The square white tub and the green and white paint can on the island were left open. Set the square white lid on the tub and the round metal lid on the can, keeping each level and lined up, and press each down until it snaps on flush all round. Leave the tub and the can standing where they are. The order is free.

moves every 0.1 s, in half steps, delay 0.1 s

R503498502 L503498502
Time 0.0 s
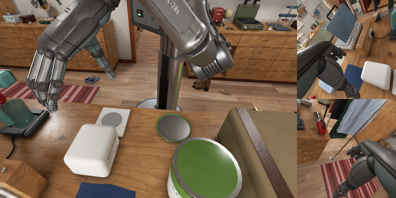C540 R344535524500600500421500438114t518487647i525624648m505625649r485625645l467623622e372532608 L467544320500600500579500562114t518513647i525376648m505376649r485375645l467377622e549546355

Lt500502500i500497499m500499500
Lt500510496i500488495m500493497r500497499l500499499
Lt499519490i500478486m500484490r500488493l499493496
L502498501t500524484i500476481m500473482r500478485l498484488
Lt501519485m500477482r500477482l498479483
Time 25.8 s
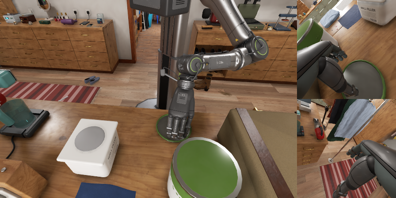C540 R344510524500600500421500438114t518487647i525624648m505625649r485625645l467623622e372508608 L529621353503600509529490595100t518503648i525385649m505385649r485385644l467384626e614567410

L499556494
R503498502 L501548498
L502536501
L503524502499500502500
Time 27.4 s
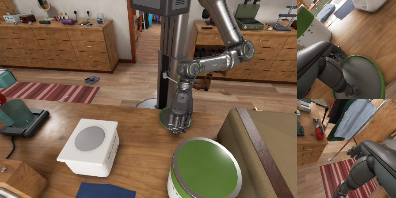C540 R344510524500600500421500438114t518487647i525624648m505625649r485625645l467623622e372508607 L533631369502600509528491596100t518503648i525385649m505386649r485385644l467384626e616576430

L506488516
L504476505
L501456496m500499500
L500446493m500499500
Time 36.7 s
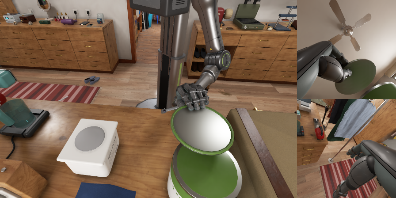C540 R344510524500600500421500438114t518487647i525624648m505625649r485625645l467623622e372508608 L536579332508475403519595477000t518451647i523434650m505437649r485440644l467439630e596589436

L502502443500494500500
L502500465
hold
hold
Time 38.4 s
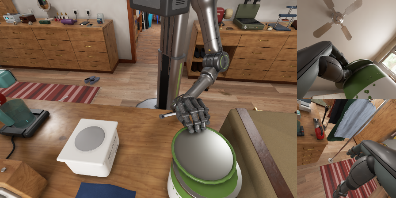C540 R344510524500600500421500438114t518487647i525624648m505625649r485625645l467623622e372508608 L536590323512496401518598498000t518452648i524435649m505437649r485439644l467439630e593590433

Lt500472487i500520491m501505497
hold
Lt499485495i498510496m500503499r500501500
L502500501t498499500i495501500m499500501r500501500
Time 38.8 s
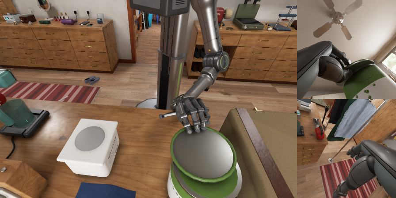C540 R344510524500600500421500438114t518487647i525624648m505625649r485625645l467623622e372508608 L536590323512496401517598498000t520453648i530437649m505437648r485439644l467439630e593590433

Lt498500500i496499500m499499500r500500499l500499500
Li499499500r500499500
L503498502t499499499i499499499m500499499r500498500l500498500
L502498504t500500499i499499499m500498500r500498500l500498500
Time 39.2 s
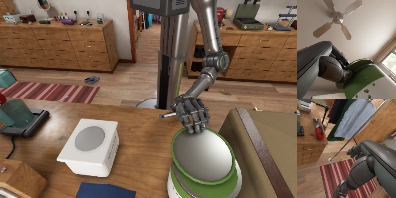C540 R344510524500600500421500438114t518487647i525624648m505625649r485625645l467623622e372508608 L536590323512496401518598498002t518455649i525433650m504436649r485439644l467438630e593590433

L501498513503500502500t500504499i499495499m500495500r500494500l500495500
L499496526507500504500t500509500i500492500m500491501r500491500l500489500
L497496548514500507500t500513499i500490500m500489500r501491500l500486500
L495494572522500510500t500512500i501491500m500489500r500490500
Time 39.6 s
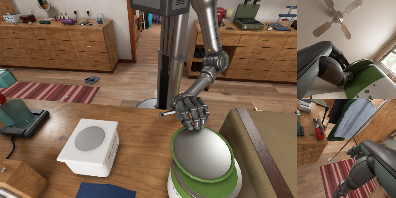C540 R344510524500600500421500438114t518487647i525624648m505625649r485625645l467623622e372508608 L536590325512499401516599501016t518462648i524427649m504429649r485431644l467429630e593590434

L495492569530498513500t500510500i501491500m500489500r500489501l501489500
L498488547537498513500t500509501i501490501m500489501r500488501l500488500
L500486514541498511500t500509500i500489500m500489500r500488501l500486500
L503486492544498510500t500510500i500489500m500490500r500488500l499487500
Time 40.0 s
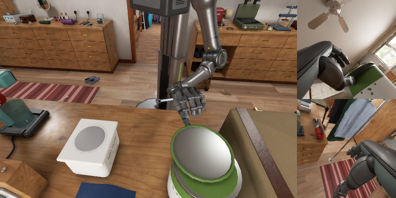C540 R344510525500600500421500438114t518487647i525624648m505625649r485625645l467623622e372508608 L535589335512520403509597521046t518476648i525412649m504412649r485415645l468411630e597591447

L503486481545498508500t500510500i500490500m500490500r500487500l500489500
L506486477547498509500t500511500i500490500m500490500r500487500l500489500
L506486477547498509500t500511500i500490500m501489500r500488500
L504486476547496509500t500511500i500489500m501489500r500489500l501493499
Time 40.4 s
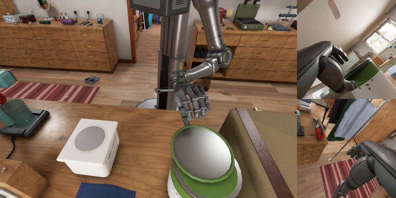C540 R344510524500600500421500438114t518487647i525624648m505625649r485625645l467623622e372508607 L536588331512545411503589545073t518490648i525398649m505399649r485398645l467395630e602588441

L504486476547496509500t500511500i500489500m500489500r500489500l500493498
L505486474547496509500t500510500i500491500m500490500r500490500l500490496
L503488473547498509500m500494500
L505488474547498509500
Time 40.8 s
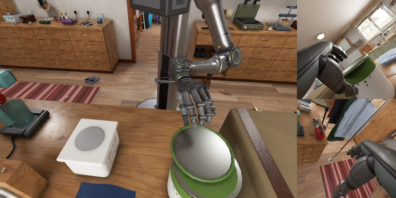C540 R344510524500600500421500438114t518487647i525624648m505625649r485625645l467623622e372508608 L536587328511564424498577564097t518502648i525387649m505386649r485386645l467387627e605583431

L505490474547498509500
L505488474548496508500l499498499
L505488474548496508500
L506488473548496508500
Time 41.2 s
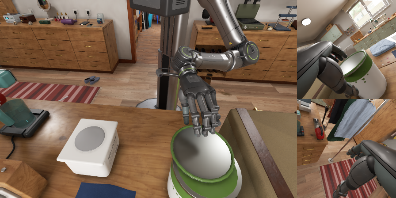C540 R344510524500600500421500438114t518487647i525624648m505625649r485625645l467623622e372508608 L536587325508582443494557582100t518504648i525386649m505385649r485385645l468387627e610572413

L506488473545496508500
L507488476543496507500
L506490480539498507500
L506492484532498507500
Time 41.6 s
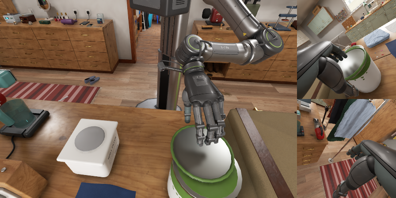C540 R344510524500600500421500438114t518487647i525624648m505625649r485625645l467623622e372508608 L537586321504595468490532594100t518504648i525386649m505385649r485385645l468387627e614550392

L504492491521498504500
L503494495512500503500
hold
hold
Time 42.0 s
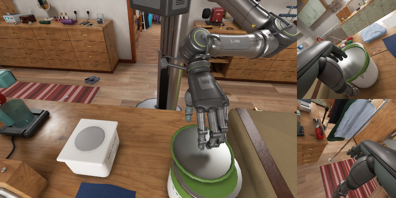C540 R344510524500600500421500438114t518487647i525624648m505625649r485625645l467623622e372508608 L537585320502597478489523597100t518504648i525386649m505385649r485385645l467387627e615544388

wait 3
L501498503
hold
L499496504
hold
hold
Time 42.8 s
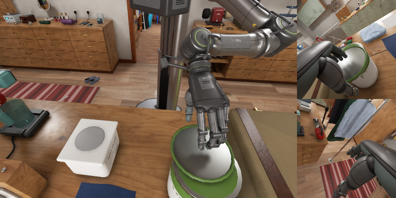C540 R344510524500600500421500438114t518487647i525624648m505625649r485625645l467623622e372508608 L537585320502598478489522597100t518504648i525386649m505385649r485385645l467387627e615543387

hold
L507498493500504500500
L511498483498508499500
L513498473
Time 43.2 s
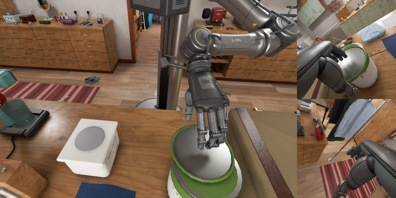C540 R344510524500600500421500438114t518487647i525624648m505625649r485625645l467623622e372508608 L537585319502598478490522597100t518504648i525386649m505385649r485385645l468387627e615543387

L508498470
L505498467
L503498466
L504498465
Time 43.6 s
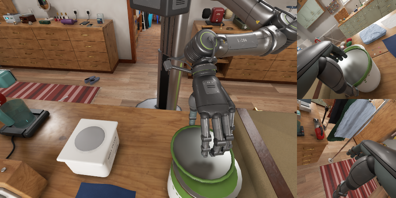C540 R345510524500600500421500438114t518487647i525624648m505625649r485625645l467623622e372508608 L538585313502597478493522597100t518504648i525386649m505385649r485385645l467387627e616539386

L504498465
L505498467
L504496472
L504498479
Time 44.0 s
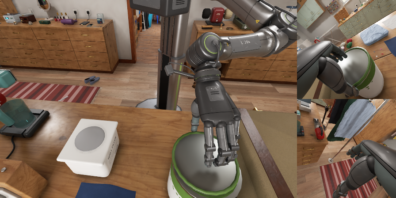C540 R344510524500600500421500438114t518487647i525624648m505625649r485625645l467623622e372508608 L539585308502597478492522597100t518504648i525386649m505385649r485385645l467387627e615538384

L503498485t501499500
Lt500499500
L501496498
L501492506
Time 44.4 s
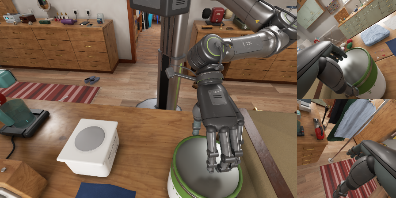C540 R344510524500600500421500438114t518487647i525624648m505625649r485625645l467623622e372508608 L539585306502597478492523597100t518503648i525386649m505385649r485385645l467387627e614538384

L501484510
L501470510
L502460504503500499500
L503464485514498497500
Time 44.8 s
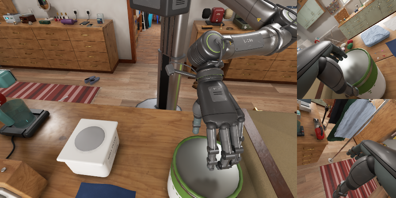C540 R345510524500600500421500438114t518487647i525624648m505625649r485625645l467623622e372508608 L539583306502597477492523597099t518503648i525386649m505385649r485385645l467387627e615536383

L502476468524496497500
L502490453532494495500
L503500449532494495500
L503502456528494494500
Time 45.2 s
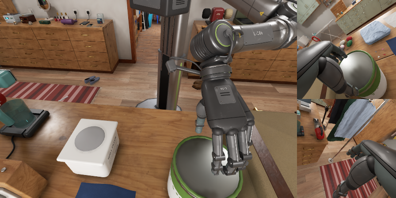C540 R344510524500600500421500438114t518487647i525624648m505625649r485625645l467623622e372508608 L539579302504599490490510599099t518503648i525386649m505385649r485385645l467387627e611531378

L502502468522496496500
L502500482
L503498492506498499500
hold
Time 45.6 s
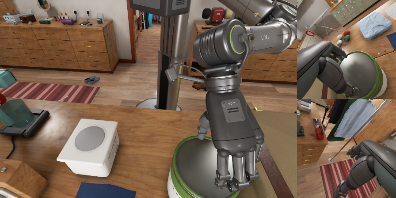C540 R344510524500600500421500438114t518487647i525624648m505625649r485625645l467623622e372508608 L540580296507600503488498599099t518503648i525386649m505385649r485385645l467387627e604531373

L501496503500500500500
hold
L501498503
hold
L501506503
L499518504
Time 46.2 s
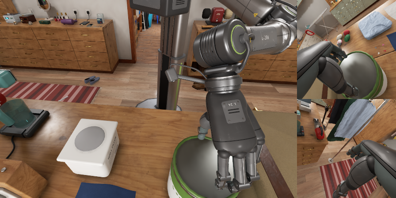C540 R344510524500600500421500438114t518487647i525624648m505625649r485625645l467623622e372508608 L540580296507600503488498599099t518503648i525386649m505385649r485385645l467387627e603532373

L499528504
L499528504
L501524503
L501522503
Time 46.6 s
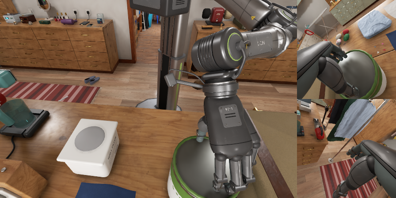C540 R345510524500600500421500438114t518487647i525624648m505625649r485625645l467623622e372508608 L539584297507600503488498599099t518503648i525386649m505385649r485385645l467387627e602535374

L503524502
L503530502i500499500
L504538501
L506546499
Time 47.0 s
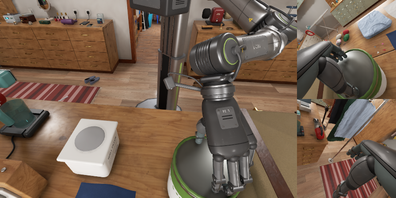C540 R344510525500600500421500438114t518487647i525624648m505625649r485625645l467623622e372508608 L539586297507600500488500599100t518503648i525385649m505385649r485385645l467387627e602537375

L506550499i501500500
L507552500
Lt502500501
Li502500500
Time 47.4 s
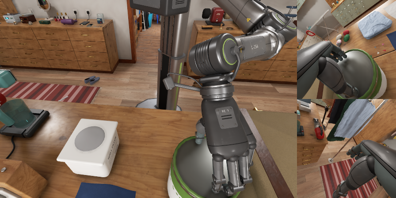C540 R344510526500600500421500438114t518487647i525624648m505625649r485625645l467623622e372509607 L539586297507600500488501599100t516504648i524386649m504385649r485385645l467387627e601538375

L509540501m502501501
L508522503t503499500
L505498503i503499500m502500501
L502472504
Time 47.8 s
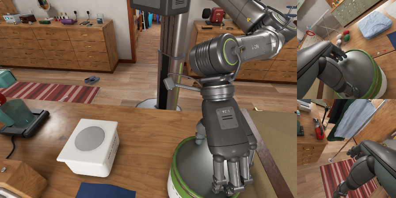C540 R344510525500600500421500438114t518487647i525624648m505625649r485625645l467623622e372509606 L539586296507600500488501599100t517504648i524386649m505386649r485385645l467387627e601538375

L501460503
Lt499500500i500500501
L503474507i498500500m499500500
hold
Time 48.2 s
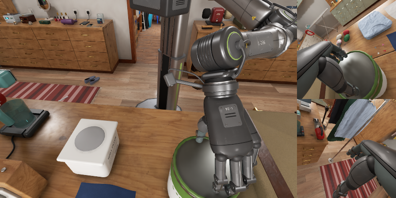C540 R344510523500600501421500438114t518487647i525624648m505625649r485625645l467623622e372508608 L539582296507600503488498599100t519503648i526385650m506386650r485385645l467387627e603533373

hold
hold
hold
hold
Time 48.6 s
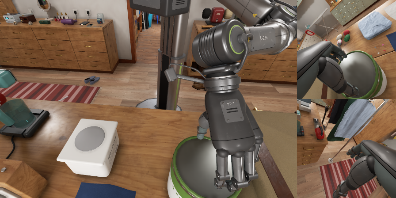C540 R345510524500600500421500438114t518487647i525624648m505625649r485625645l467623622e372508608 L539580297507600503488498599099t518503648i525385649m505386650r485385645l467387627e603532373

hold
hold
L501498503
hold
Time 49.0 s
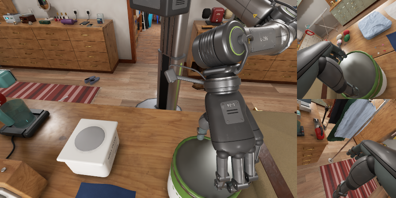C540 R345510524500600500421500438114t518487647i525624648m505625649r485625645l467623622e372508608 L539581297507600503488498599099t518503648i525385649m505386650r485385645l467387627e603532373

hold
hold
hold
L502476504493500503500
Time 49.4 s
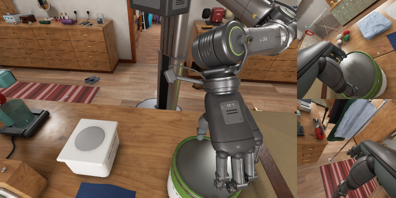C540 R344510524500600500421500438114t518487647i525624648m505625649r485625645l467623622e372508608 L539581296507600503488498599099t518503648i525385649m505386650r485385645l467387627e603533373

L503452507487500506500
L496422514478502507500
L483406522473502508500
L456412540467502507500
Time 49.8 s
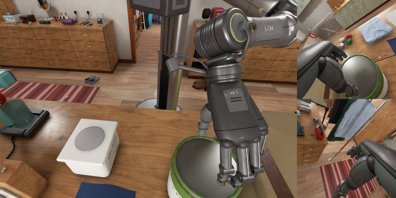C540 R345510524500600500421500438114t518487647i525624648m505625649r485625645l467623622e372508608 L539573297504600495489505599099t518503648i525385649m505386650r485385645l467387627e606527373

L431428557464502503500
L414450568467500499500
L411462565471500497500
L424470555475500498500
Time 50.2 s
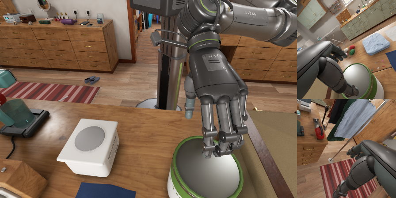C540 R345510524500600500421500438114t518487647i525624648m505625649r485625645l467623622e372508608 L528562304503597476489524596099t518503648i525385649m505386650r485385645l467387627e606527373

L442478543482500498500
L467486528488500499500
L486494517
hold
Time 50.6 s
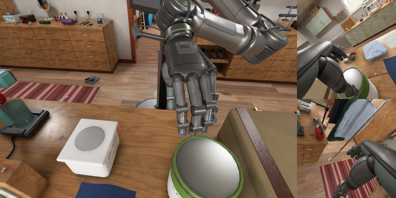C540 R344510524500600500422500438114t518487647i525624648m505625649r485625645l467623622e372508608 L519558310504594466490534593099t518503648i525385649m505386650r485385645l467387627e595543374

hold
hold
hold
hold
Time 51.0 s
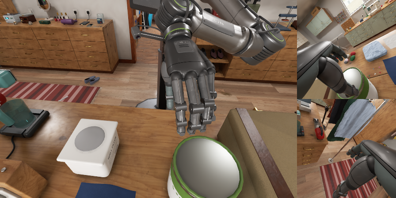C540 R345510524500600500421500438114t518487647i525624648m505625649r485625645l467623622e372508608 L519558311503594466490534593099t518503648i525385649m505386650r485385645l467387627e594544374

hold
hold
hold
L502498501
